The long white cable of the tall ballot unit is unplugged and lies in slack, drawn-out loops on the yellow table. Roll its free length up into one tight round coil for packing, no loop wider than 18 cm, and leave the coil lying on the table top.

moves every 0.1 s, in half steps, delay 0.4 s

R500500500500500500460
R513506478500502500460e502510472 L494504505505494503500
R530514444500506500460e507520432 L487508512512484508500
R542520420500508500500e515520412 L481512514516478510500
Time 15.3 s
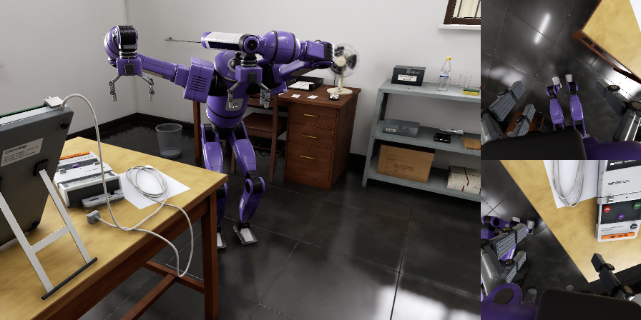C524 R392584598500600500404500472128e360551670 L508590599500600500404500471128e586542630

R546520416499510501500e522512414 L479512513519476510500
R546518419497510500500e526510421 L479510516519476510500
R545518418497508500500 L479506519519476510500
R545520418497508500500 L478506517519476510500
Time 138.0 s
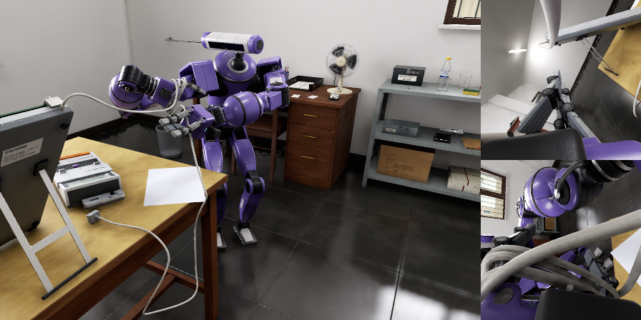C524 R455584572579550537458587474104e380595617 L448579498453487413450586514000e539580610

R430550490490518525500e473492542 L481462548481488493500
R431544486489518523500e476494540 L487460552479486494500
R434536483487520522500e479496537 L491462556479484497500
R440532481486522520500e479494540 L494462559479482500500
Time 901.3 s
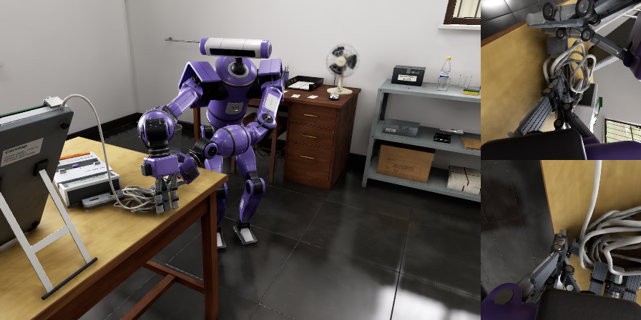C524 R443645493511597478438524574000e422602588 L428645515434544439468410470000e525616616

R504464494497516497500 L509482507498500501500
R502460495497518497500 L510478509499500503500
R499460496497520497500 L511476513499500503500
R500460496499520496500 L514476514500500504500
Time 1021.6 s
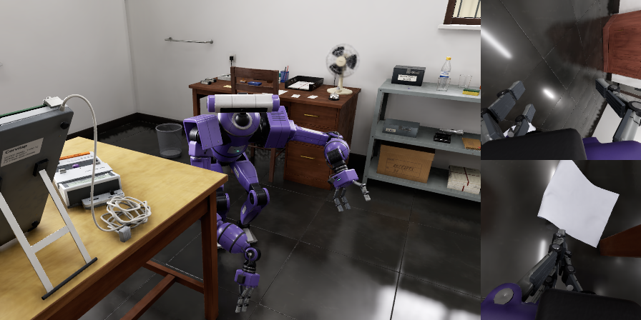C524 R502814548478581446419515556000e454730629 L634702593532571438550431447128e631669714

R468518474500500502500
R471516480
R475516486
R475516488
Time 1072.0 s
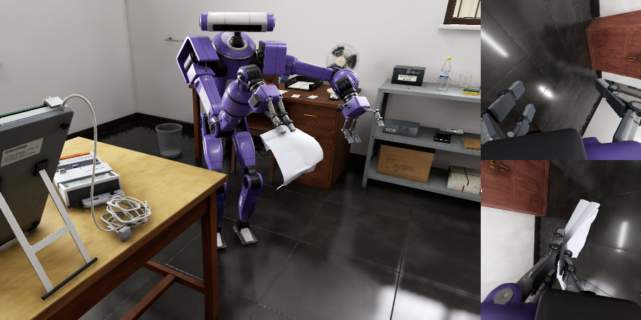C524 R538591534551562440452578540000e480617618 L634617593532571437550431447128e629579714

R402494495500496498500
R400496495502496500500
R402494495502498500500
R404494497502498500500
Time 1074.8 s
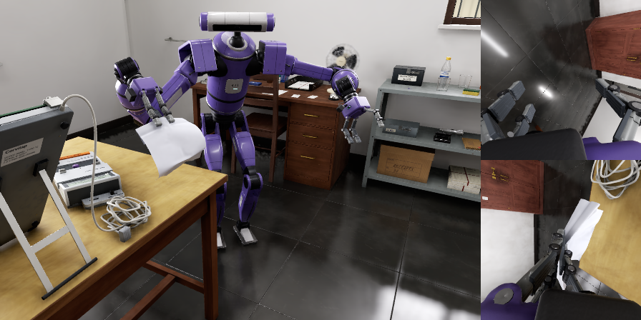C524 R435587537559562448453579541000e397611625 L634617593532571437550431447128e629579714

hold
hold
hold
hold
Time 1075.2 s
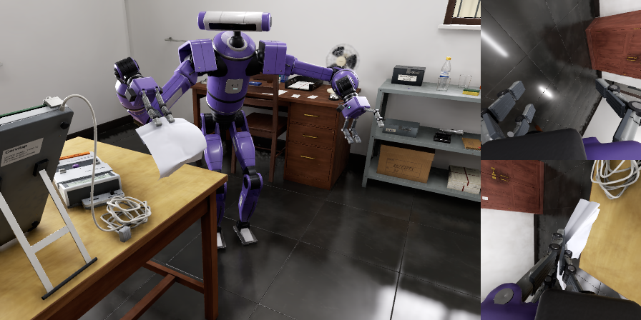C524 R435587537559562448453579541000e397611625 L634617593532571437550431447128e629579714

hold
hold
hold
hold
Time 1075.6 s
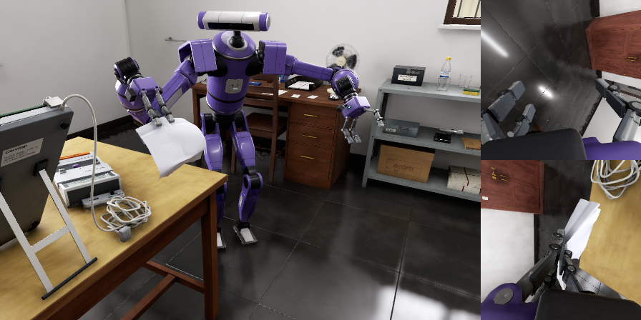C524 R435587537559562448454579541000e397611625 L634617593532571437550431447128e629579714

hold
R503516497
R504532494
R506540493
R504540494
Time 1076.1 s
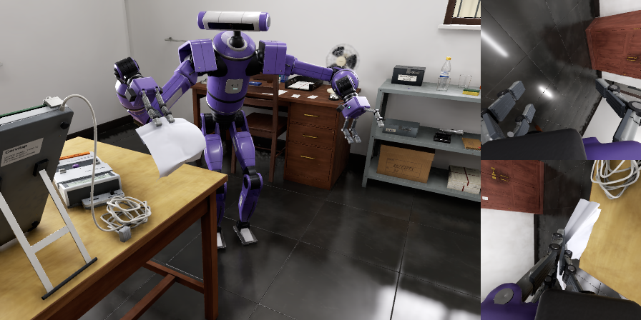C524 R435587537559562448454579541000e397611625 L634617593532571437550431447128e629579714

R504538494
R506538493
R506538493
R504538494
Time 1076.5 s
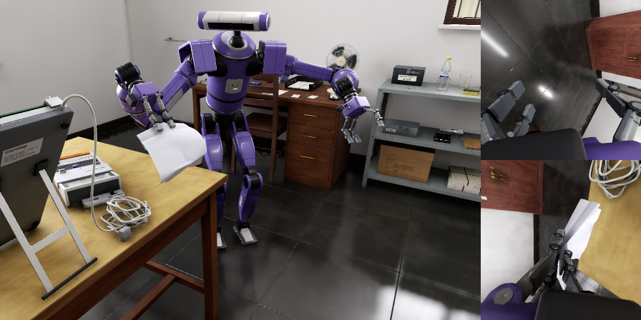C524 R436592536559562448453579541000e398614627 L634617593532571437550431447128e629579714

R502536495
R499536498
R495534504
R490530508
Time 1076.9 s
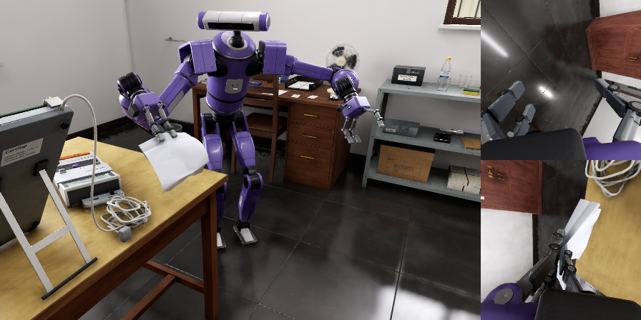C524 R437601534559562448453579541000e399618630 L634617593532571437550431447128e629579714

R485526512
R483524517
R480518520500502500500
R478516521501502502500
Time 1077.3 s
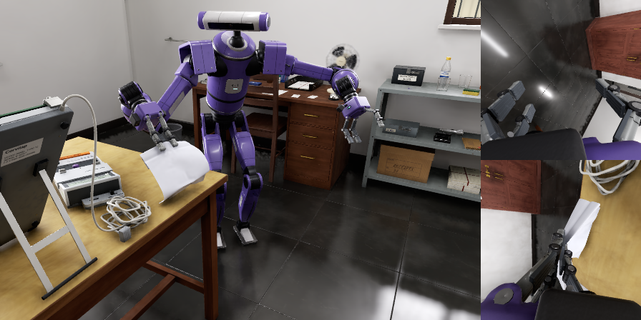C524 R437608534559562448453579541000e400622633 L634617593532571437550431447128e629579714

R476514522501502502500
R472512523503502501500
R472510523503502501500
R473512525503502501500
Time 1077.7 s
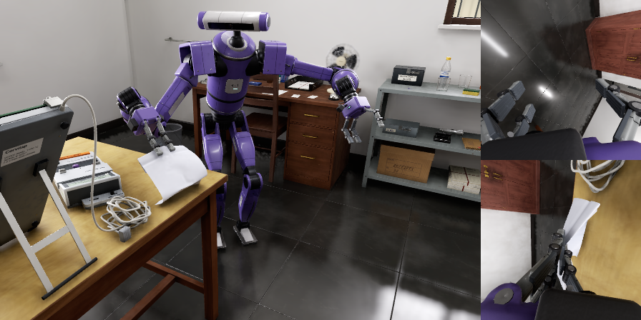C524 R433614538559562447454579541000e399624639 L634617593532571437550431447128e629579714

R475512524503502503500
R476512522503502503500e494506519
R476514522504502505500
R478518521506502504500
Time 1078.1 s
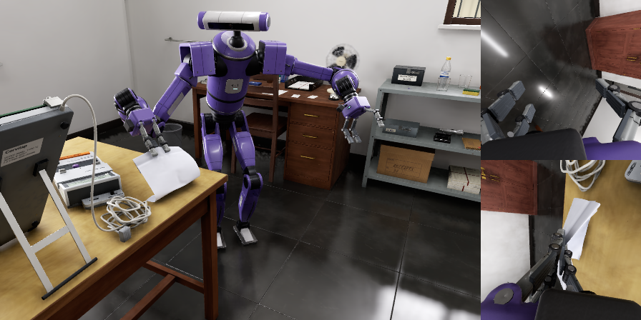C524 R428616542557563447454578542000e396626644 L634617593532571437550431447128e630579714

R477518519507502506500
R477518519507502506500
R479518518507502506500
R481516518507502506500
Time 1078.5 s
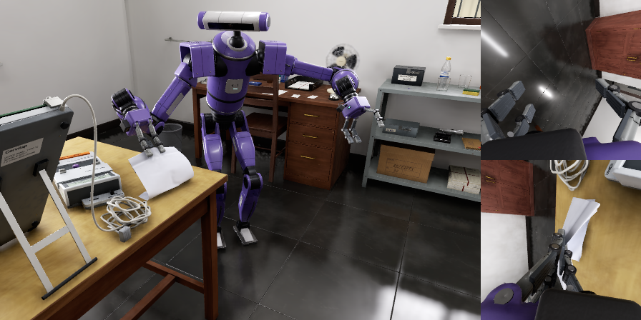C524 R422620548555566448452576545000e394627649 L634617593532571437550431447128e629579714

R487510511
hold
hold
hold
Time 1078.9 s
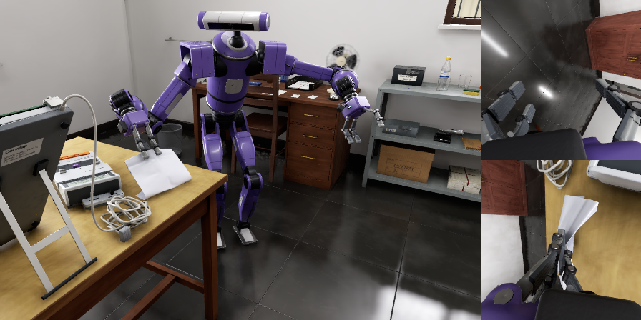C524 R417624552551570450450571549000e391626653 L634617593532571437550431447128e629579714

hold
hold
R498500501
hold
hold
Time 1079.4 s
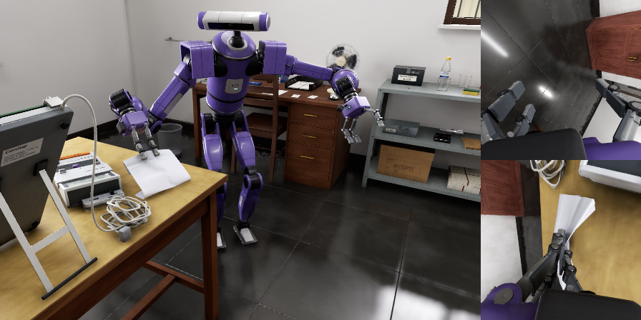C524 R415625553549572451449570550000e390626654 L634617593532571437550431447128e629579714

hold
R498510501504500505500
R497522503508500510500
R495526504510500511500
R495524504510500511500
R495522504510500511500
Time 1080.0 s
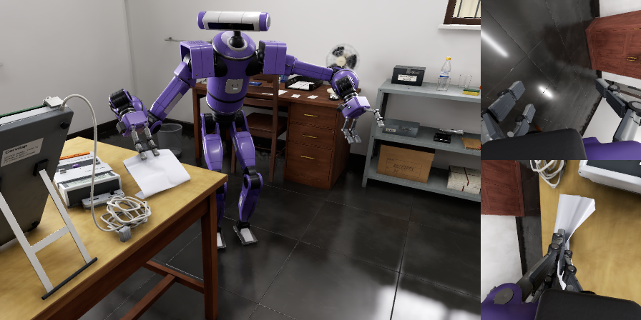C524 R415625553549572451449570551000e390626654 L634617593532571437550431447128e629579714

R495524504510500511500
R495524504510500511500
R497524503510500511500
R497522503510500511500
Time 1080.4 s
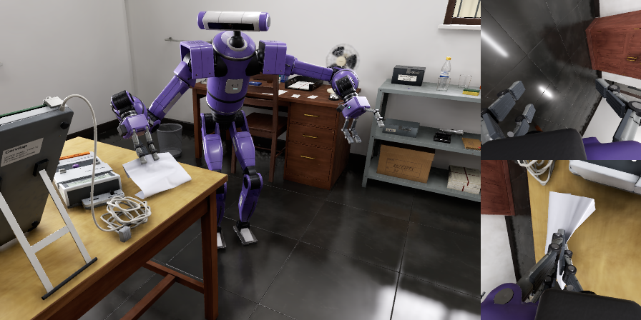C524 R414630554544579456444562555000e389624653 L634617593532571437550431447128e630579714

R495522504510500511500
R493520505513502512500
R493518505516502515500
R493514505516502515500e485472478
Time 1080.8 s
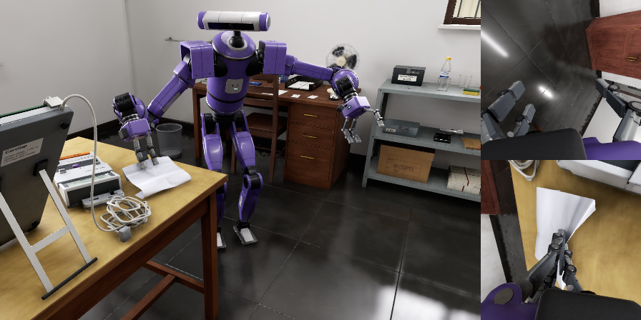C524 R413635555537585463439552559000e387622652 L634617593532571437550431447128e630579714

R494514507516504515500e474462482 L500500500
R492514507516504515500e469456484
R490512508516502513500e471456485
R489508510512502510500e482470492
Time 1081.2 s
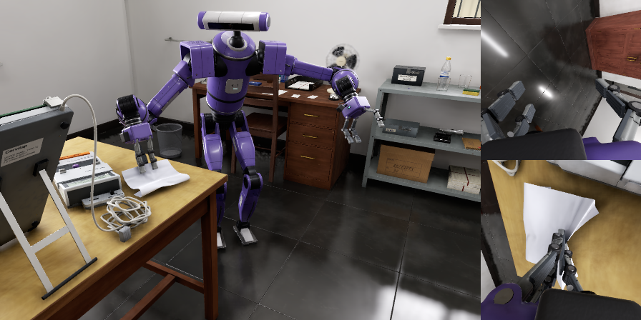C524 R412640556528592471435540565000e386620649 L634617593532571437550431447128e630579714

R489504510507502508500e490484497
R487504511506502504500e489488504
R486502514505502502500e484482508
R486502514503502503500e483480511
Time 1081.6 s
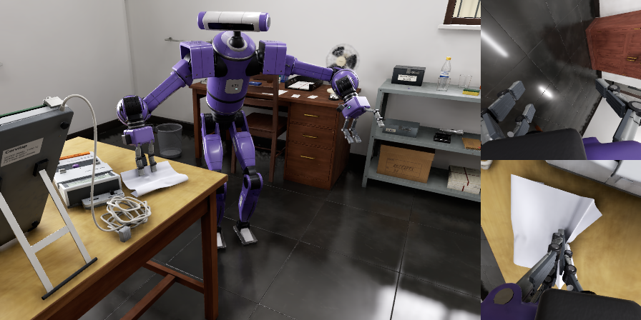C524 R410643557516597482433524570000e380611645 L634617593532571437550431447128e630579714

R486502514503502503500e483482511
R485500512503502503500e486486507
R485500512
R485500512503500503500
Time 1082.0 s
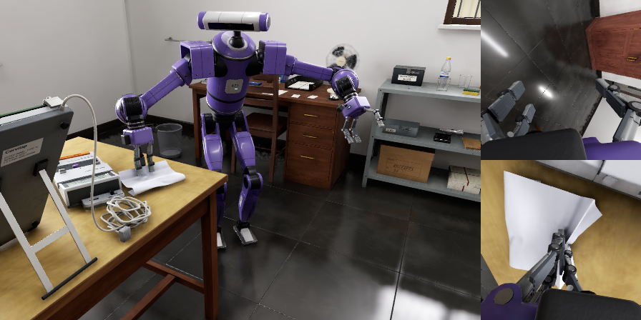C524 R407644560512598487433518572000e377607645 L634617593532571437550431447128e630579714

R486502514505502502500
R486502514505502502500e490488508
R486502514503502503500e486482509
R485502512503502503500e484478508
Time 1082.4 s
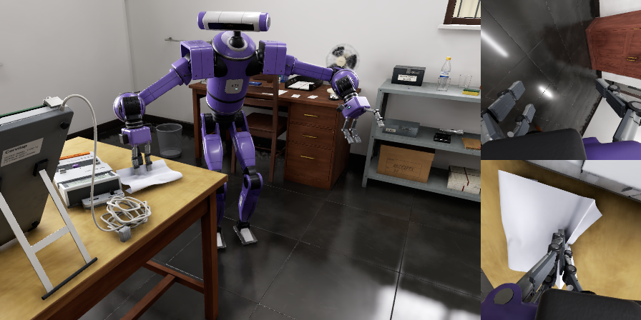C524 R404644563509599488434515573000e374604647 L634617593532571437550431447128e630579714

R486502514503502503500e484478508
R486502514503502503500
R485502512503502503500
R490502508
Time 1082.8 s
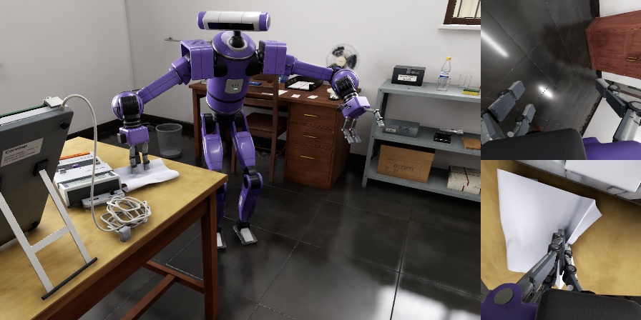C524 R401644565507599491434511575000e372601649 L634617593532571437550431447128e630579714

hold
hold
hold
hold
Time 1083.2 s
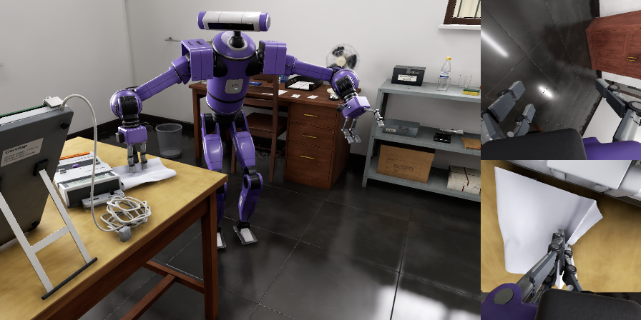C524 R397644568504600494435508576000e369598651 L634617593532571437550431447128e630579714

hold
R508486497495496493500
R514470493489492487500
R516464492484490487500
R517466494484490487500
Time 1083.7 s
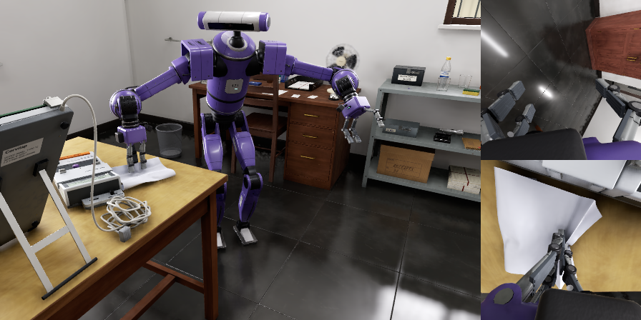C524 R397644569504600494435507576000e369598651 L634617593532571437550431447128e630579714

R519466493486490486500
R519466493486492486500
R522468490486492486500
R526470489486490486500
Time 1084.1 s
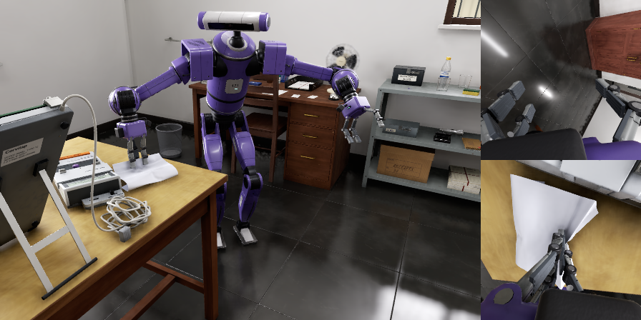C524 R400638567513598486432519571000e369599653 L634617593532571437550431447128e630579714

R534474483486490486500
R543476478489490487500
R548478474491490488500
R551480471491490488500
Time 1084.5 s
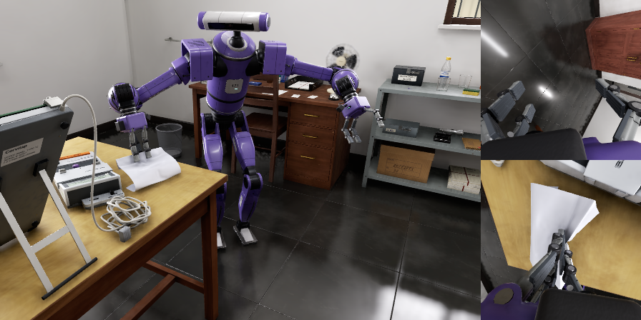C524 R405631565525594477430534563000e369601656 L634617593532571437550431447128e630579714

R553482470491490488500
R554482472491490488500
R554480472491490486500
R554482472491490486500
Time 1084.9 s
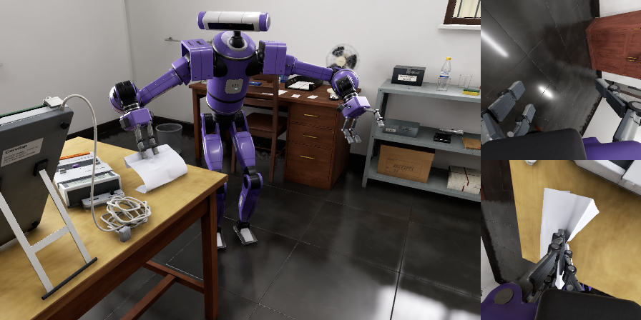C524 R414626561536589472430545555000e371603653 L634617593532571437550431447128e630579714

R552484473492492490500
R552488473493492492500
R551492471493494492500
R550500469495496493500
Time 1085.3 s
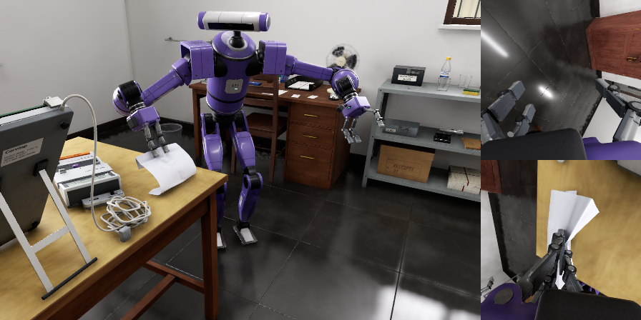C524 R426622554546583470431555546000e375606647 L634617593532571437550431447128e630579714

R548506470
R548508470499498498500
R548508470497498499500
R548508470497498499500
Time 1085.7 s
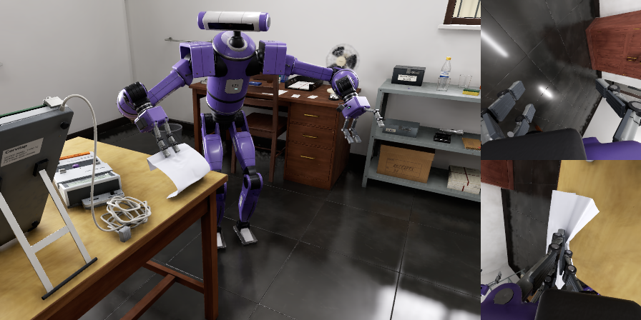C524 R438620548553579469432561540000e380607640 L634617593532571437550431447128e630579714

R548508470
R547510470499498498500
R541512472
R536516476
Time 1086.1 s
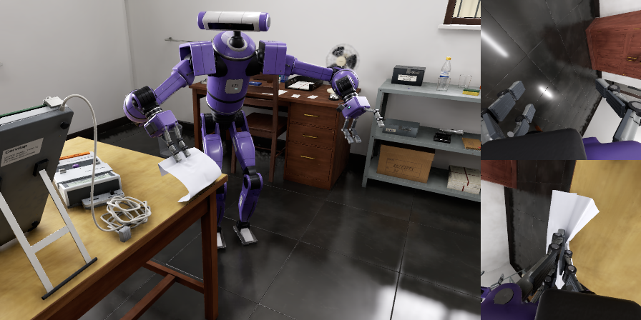C524 R447621542554578469432562538000e386608633 L634617593532571438550431447128e630579714

R525520482501500504500
R514526486503500508500
R505530492506500511500
R502534495507500512500
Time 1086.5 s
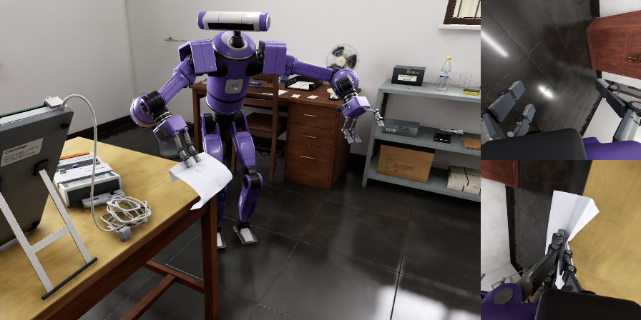C524 R458624535555578470432563537000e393609626 L634617593532571437550431447128e630579714

R501534496506500511500
R499536496506500511500
R499536496507500512500
R499532496505500513500
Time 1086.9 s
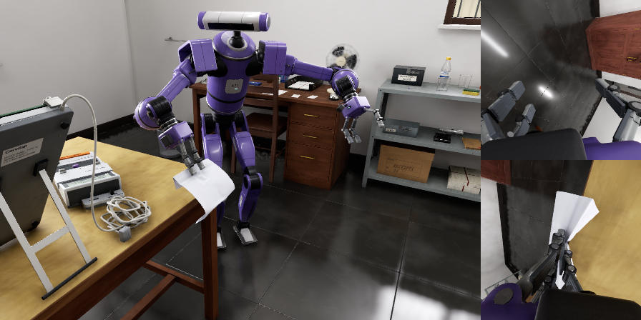C524 R461630532550582473428557539000e398609622 L634617593532571437550431447128e630579714

R499520498
hold
hold
hold
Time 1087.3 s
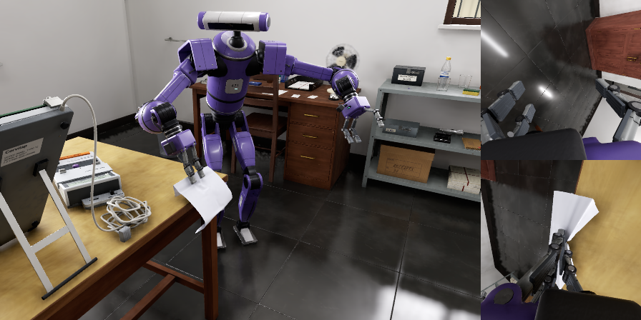C524 R461638531543587477423549541000e400608619 L634617593532571437550431447128e630579714

hold
hold
hold
hold
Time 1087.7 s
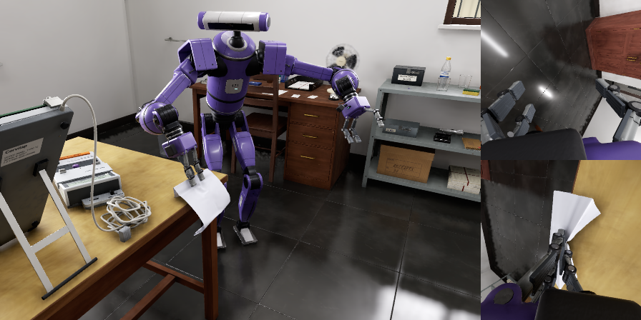C524 R461639531541588477422547541000e401608619 L634617593532571437550431447128e630579714

hold
hold
hold
hold
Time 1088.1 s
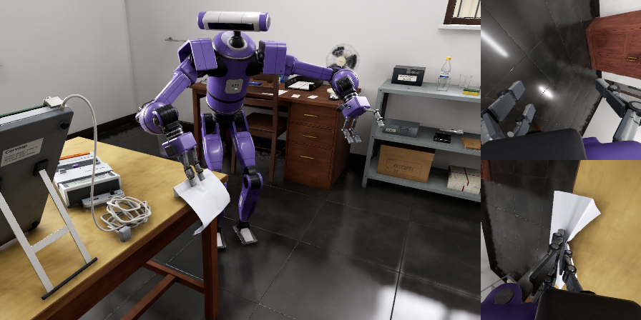C524 R461639531541588477422547541000e401608619 L634617593532571437550431447128e630579714

hold
R498502501503500501500
R491502505505500507500
R484504508507500512500
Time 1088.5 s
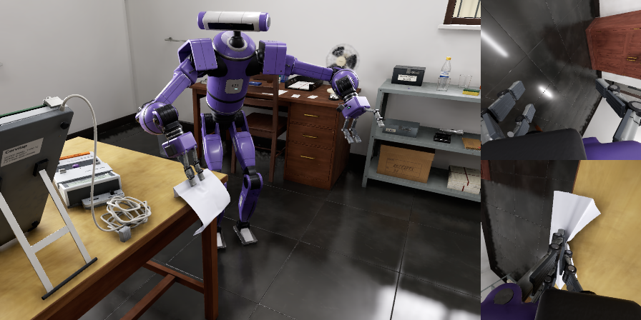C524 R461639531541588477422547541000e401608619 L634617593532571437550431447128e630579714

R481504511508500516500
R479504512510500516500
R474502511510502516500
R473504514507500514500
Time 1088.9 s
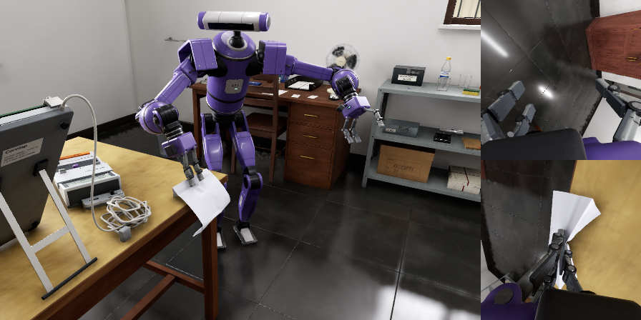C524 R460640532538590479421544542000e401607618 L634617593532571437550431447128e630579714

R474502516505500509500
R470502517505500507500
R466500519
R466502519501500504500
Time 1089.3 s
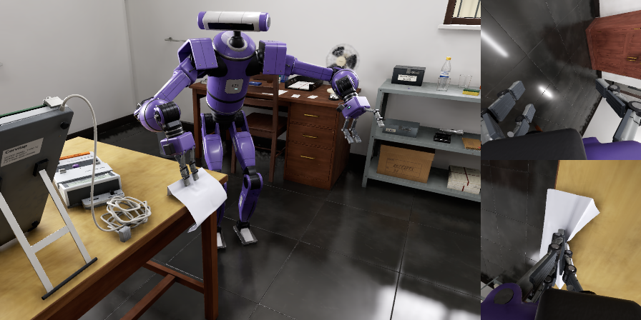C524 R455641535527595485416531545000e400604616 L634617593532571437550431447128e630579714

R466502519
R466500519503500501500
R466500519503500501500
R464502519501500504500
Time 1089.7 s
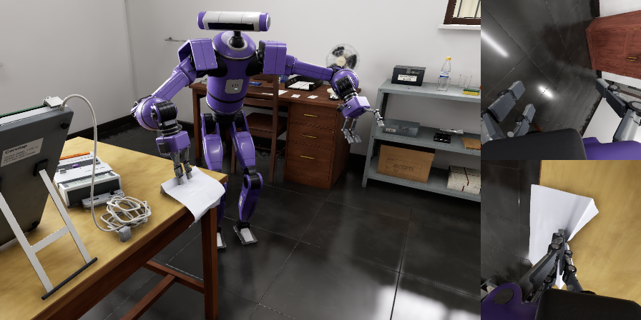C524 R448641539523597487415526546000e397603618 L634617593532571437550431447128e630579714

R464502519501500504500
R466500519
R464500519503500503500
R464500519
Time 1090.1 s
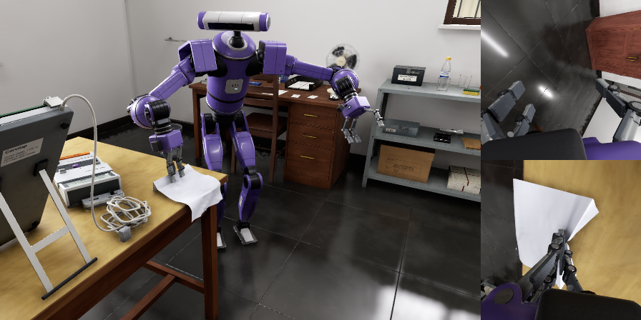C524 R440641543521597488415524546000e391602622 L634617593532571437550431447128e630579714

R466500519
R464502519501500504500
R464502519
R466500519503500503500
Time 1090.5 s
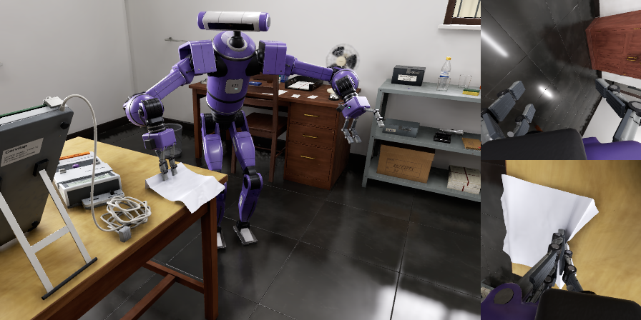C524 R434641546519597489414522547000e386600627 L634617593532571437550431447128e630579714

R466500519
R466500519503500503500
R467502521
R468502518501502504500
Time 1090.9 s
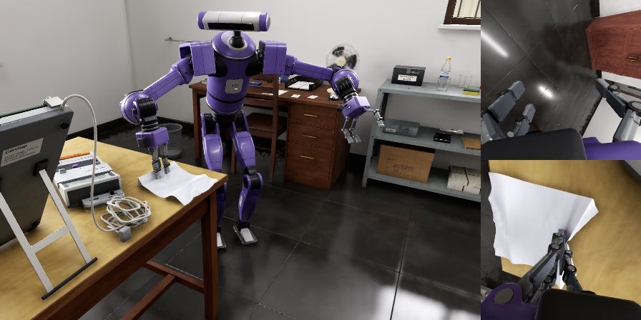C524 R425641551517598490414520547000e381599632 L634617593532571437550431447128e630579714

R470502517501506504500
R472502517503510503500
R475502518503512503500
R476502517503514503500
